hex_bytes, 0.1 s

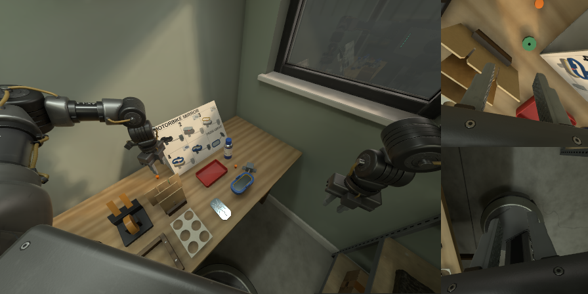R 371 485 206, 0 100 0, 83 0 -56, 31. L -283 552 414, 1 100 -1, 30 1 96, 48. Base. Camera 727, 0 71 70, 100 0 0

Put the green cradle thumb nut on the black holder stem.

800800800800800800B878048449067DD74F6AB916800800800
